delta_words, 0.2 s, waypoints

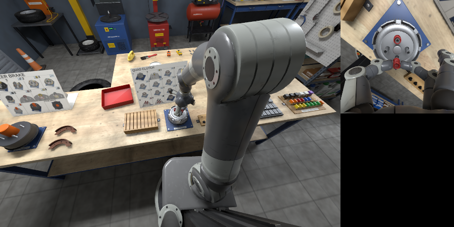R 80 634 464, 0 100 0, 58 0 81, 14, tips 0 -21 157, 30 106 171, 0 16 160, -30 105 171. Camera 746, 0 82 58, 100 0 0

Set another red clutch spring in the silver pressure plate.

R down 14 near 1 tipaway 0 close 14t500502499i500500500m500497498r500500500
